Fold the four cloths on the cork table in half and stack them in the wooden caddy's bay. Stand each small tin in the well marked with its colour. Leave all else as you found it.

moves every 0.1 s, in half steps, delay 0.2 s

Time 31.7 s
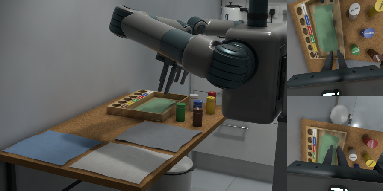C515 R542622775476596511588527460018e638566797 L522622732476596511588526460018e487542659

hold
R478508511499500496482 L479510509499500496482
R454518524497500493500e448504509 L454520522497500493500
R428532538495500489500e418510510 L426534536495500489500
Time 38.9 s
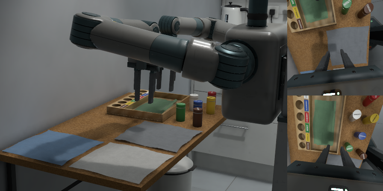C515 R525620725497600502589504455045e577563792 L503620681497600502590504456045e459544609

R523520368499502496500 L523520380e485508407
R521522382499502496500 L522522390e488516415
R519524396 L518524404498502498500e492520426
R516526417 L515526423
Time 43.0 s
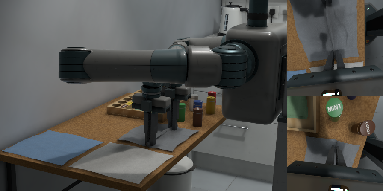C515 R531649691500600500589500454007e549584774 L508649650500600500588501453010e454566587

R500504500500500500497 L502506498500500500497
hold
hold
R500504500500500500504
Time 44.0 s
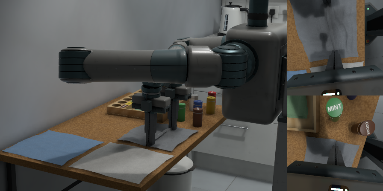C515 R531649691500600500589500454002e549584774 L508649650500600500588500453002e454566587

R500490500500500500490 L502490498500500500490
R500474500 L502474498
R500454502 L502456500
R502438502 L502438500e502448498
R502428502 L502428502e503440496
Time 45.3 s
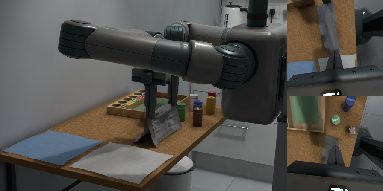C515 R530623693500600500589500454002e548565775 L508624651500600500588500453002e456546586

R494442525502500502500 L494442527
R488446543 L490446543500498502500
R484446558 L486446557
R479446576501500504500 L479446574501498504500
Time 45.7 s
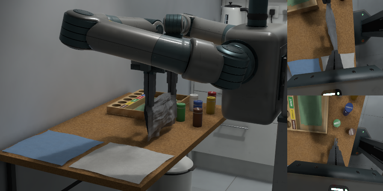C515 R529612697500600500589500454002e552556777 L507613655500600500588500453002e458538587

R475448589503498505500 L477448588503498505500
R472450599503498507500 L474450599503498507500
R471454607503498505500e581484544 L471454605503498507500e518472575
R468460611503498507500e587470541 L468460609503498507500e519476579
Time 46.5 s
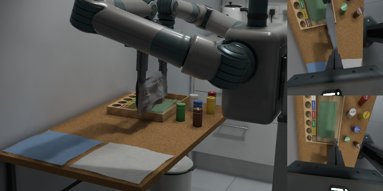C515 R520599728495600502589505455002e575549790 L499599686495600502589505455002e463530609

R466496608503498507500e550516519 L469498605503500507500
R466502612 L468502611503500507500
R463506618503500505500 L465506616503498507500
R460510624503500505500 L463510620505498505500
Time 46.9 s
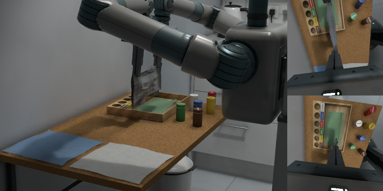C515 R515598745492600503590508456002e584551794 L494598703492600503589508456002e467530622

R460512626505498505500 L460514624505498505500
R460514628505498507500 L460518624505498505500
R460516624 L460518622503498507500e552528600
R463518618503498507500 L463520616503498507500e557528597
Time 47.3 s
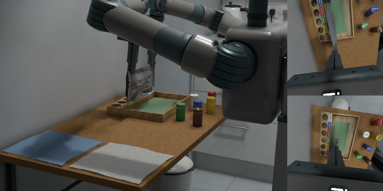C515 R509600763491600504590510457002e589554795 L489600720491600504590510457002e471533633

R466520610505498507500 L468522609505498507500e559528595
R472522599 L472524597505498507500
R476522585505500505500 L476524583505498507500
R482522566505500507500 L482524566505500509500
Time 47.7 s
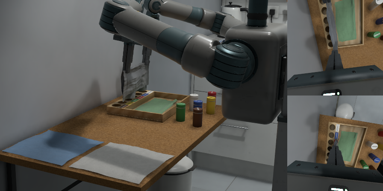C515 R503603783488599505590513458002e592557796 L483603740488599505590513458002e482538652

R489522549505500507500 L489526547505500509500
R500526528505500509500 L498528526505500509500
R508530513505500509500 L507530511505500509500
R514536498505500509500 L514536498505500509500
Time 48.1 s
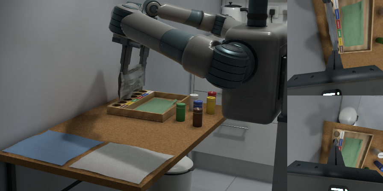C515 R501607793485599507589517459002e594560797 L481608750485599507589517459002e488542659

R520538491505500509500 L522540489505500509500
R526542486505500509500 L527542484505500509500
R531540482505500511500 L529542480505500511500
R537538481505500511500 L535540479505500511500e493504495
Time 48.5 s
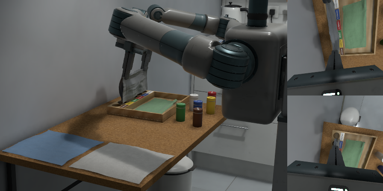C515 R503613793480598509589522459002e598562798 L483613750480598509589522459002e487543659

R542536478505500511500 L542536478505500511500e496500497
R546532476505500511500 L546532476505500509500e498496498
R552532475505500509500 L550532473503500508500e500502500
R554530473503500508500 L555530471503500508500e502504502
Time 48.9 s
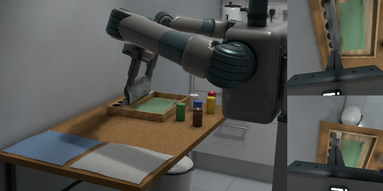C515 R509620790474596512587529460002e609566799 L489620747474596512587529460002e484543657

R554530473503500508500 L555530471503500508500e505504507
R552528475503498508500 L554528473503500508500
R550526477503500508500 L550528475503500508500
R548526477503500508500 L546526476503500508500
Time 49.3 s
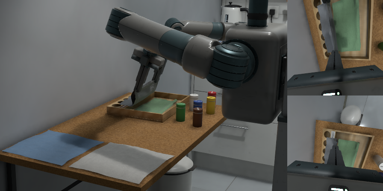C515 R517625786469594514585534461002e619568799 L497625743469594514585534461002e485543657

R546524478503500507500 L544526478503500507500
R544526478503500507500 L544526478503500507500
R543526480505500507500 L544528478503500507500
R546530478505500509500 L546530476505500509500
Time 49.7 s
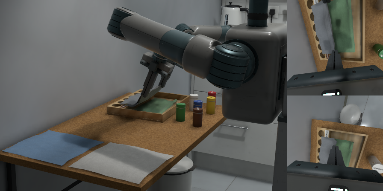C515 R524629783465592516584538461002e628570798 L504630740465592516584538461002e486544658

R550534477505500509500 L548534475505500509500
R548536477505500509500 L548536475505500509500e523510525
R546536476503500508500 L546536476503500508500
R539534481 L539536479
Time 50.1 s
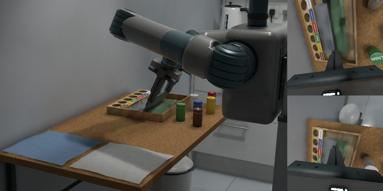C515 R532635779461590518582543462002e637571797 L512635736461590519582543462002e488545661

R533532484 L533532484
R524526487 L524528487
R520522489 L518520488
L511512492
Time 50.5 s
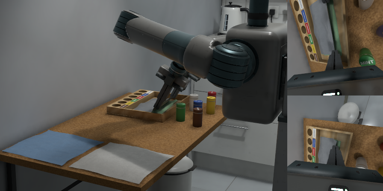C515 R537640777459589519581545462002e643571796 L517641734459589519581545463002e491547664

hold
hold
hold
hold
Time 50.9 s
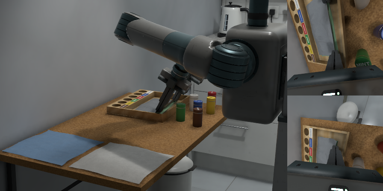C515 R538642776459589519581545462002e644571795 L518642733459589519581545463002e491548665

R500498498502500500516 L500498498500500500516
hold
hold
hold
R503494496 L503494496
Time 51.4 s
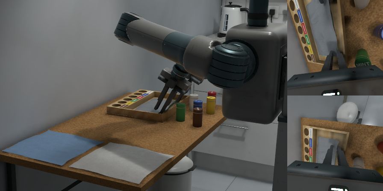C515 R538642776459589519581545463018e644571795 L518643733459589519581545462018e491549665

R507486495 L507486495
R511476493 L511478493
R515468492 L513470492
R518464490 L518464490
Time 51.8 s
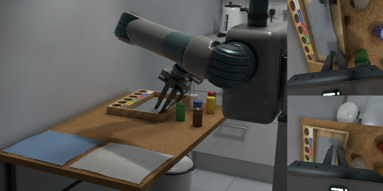C515 R539641776459589519581546463018e645571795 L519641733459589519581545462018e491548664

R520464491 L518462488
R518462490 L520462489
R518462490 L518462490
R512460490498500498500 L513460492498500498500
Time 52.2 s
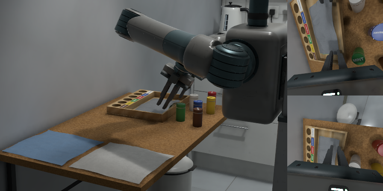C515 R542636775459589519581546463018e647569794 L522636731459589519581545463018e492544664

R505456491497500493500 L505456493497500493500
R495452491494500485500 L497454492494500487500
R491452491491500479500 L490452488491500479500
R488456488488500474500 L488456488490500474500
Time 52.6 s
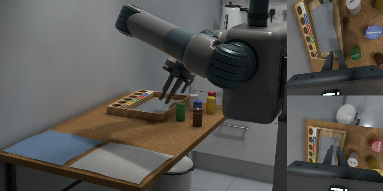C515 R543630774460590518582544462018e648568794 L523630731460590518582544462018e492542663

R488460488488500474500 L486460488490498474500e469494465
R490468488491500479500 L491470491491500479500
L495480493
L499490496497500493500
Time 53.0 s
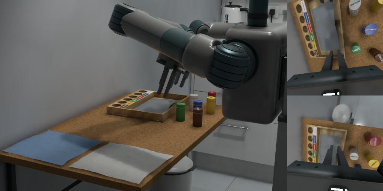C515 R541623772474596512587529460018e636567797 L521623729474596512587529460018e486540657

hold
hold
hold
R488494484500500498527 L488496484500500500527
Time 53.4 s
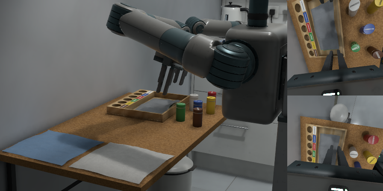C515 R541622772476597511588526460018e634567798 L521622729477597511588526460018e485540656

R476492468498500498500e454494508 L474494470
R460490452 L460490454498500498500
R450490442499500496500 L450490442499500496500
R443488433499500496500 L441488433499502496500
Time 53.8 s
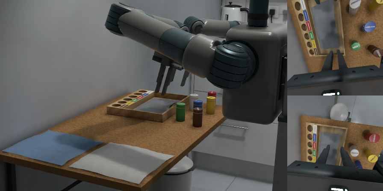C515 R538622769477597510588525459045e628567799 L517622726477597510588525460018e482539652

R436488424499502496500 L434488426499502496500e445494419
R431488417499502496500 L429490419497502495500e444494411
R426488413499502496500 L426488413497500495500e443494401
R422490408497500495500 L420490408497500493500e445500393
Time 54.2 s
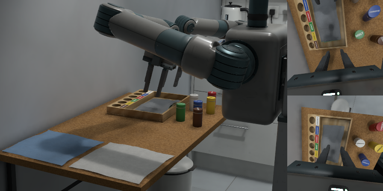C515 R528620758479597510588523459045e610566799 L507620715479597510588523459045e473538640

R419490406497500495500 L419490406497500493500
R417490403497502493500 L415490403497502493500
R417490401 L415490403497502495500
R417490401497502493500 L415492405497502495500
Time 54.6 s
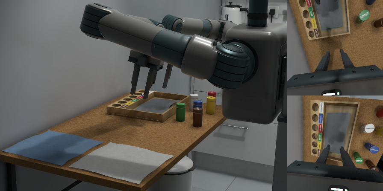C515 R515619744482598508589519458045e588565795 L494619701483598508589519458045e464538622

R419492404 L417492405497500495500
R421492406497500495500 L420494408497500495500e476510387
R424494408497500495500 L422496410497500495500e481508390
R426496411 L424498412497502495500
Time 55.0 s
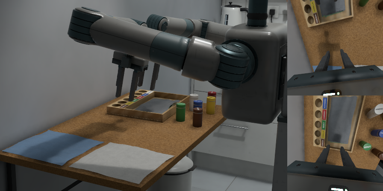C515 R503618731486599507589516457045e571565790 L482618688485599507589517457045e460540608

R426498413499502496500 L425500415497502495500
R424500412499502496500 L423500414497502495500
R422502410497502495500 L420502410497500495500
R421504406497502495500 L416502407497500495500e502516403
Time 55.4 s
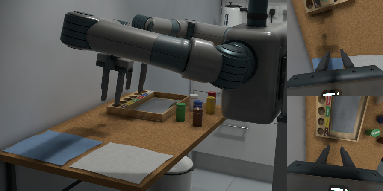C515 R489618716489599506589512456045e550564776 L468618673488599506589513456045e457542587

R417504403 L415504405497500495500e504520404
R415506401499500496500 L415504403497502495500e508520404
R415506401497500495500 L415506403497502495500e510518413
R417508401 L413508403497502495500
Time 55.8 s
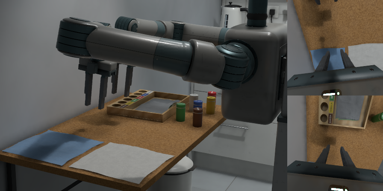C515 R476618701492600504589509455045e535564762 L455619659492600504589509455045e457544571

R417508403496502497500 L415510405497500495500
R420510408496502497500 L416510407497500495500
R422512410497502495500 L420512410497500495500
R427514415e447502389 L423512414497502495500
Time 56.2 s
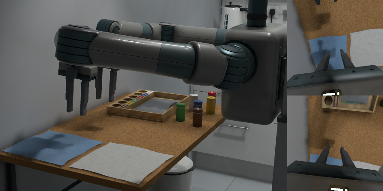C515 R462620686495600503589505455045e523565745 L440620644495600503589506455045e459548558

R431516419498500498500e453500390 L428514421
R436516426498500498500e461502393 L436516428499502496500
R441516433e466506396 L441518433498500498500
R448518442498502500500e473504407 L448518440498500498500
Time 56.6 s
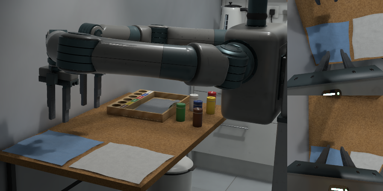C515 R452622674498600502589502454045e516565732 L430623632497600502589503454045e460550552

R457520449498502500500e478508414 L455518449
R465520461 L465520459498500500500
R474524470 L472522468498500500500
R481534479500500500500 L481534477
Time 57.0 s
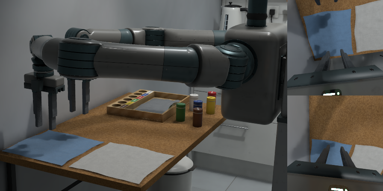C515 R443626665500600501589501453045e511565717 L421626623499600501589501454045e462553548

R488550484 L488548486498500500500
R492570489 L491568491e495530507
R495584491 L495582491e495534507
R497584493 L497582493e495536507
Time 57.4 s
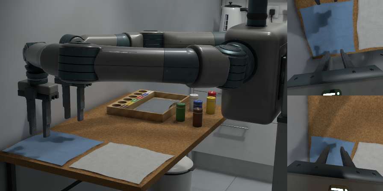C515 R440633661500600501588500453045e510569709 L417633619500600500589500454045e462556547

R499574496 L499572496e495532509
R500554498 L500552498
R502536498 L502536498
R504522501 L502522500
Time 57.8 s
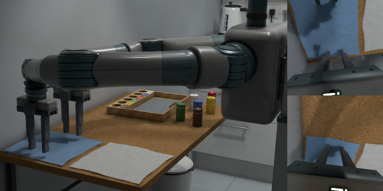C515 R439645660500600501588500453045e510575707 L417645618500600500589500454045e461560547

R504516501 L502514500
L502510500
R502506502 L502506500
hold
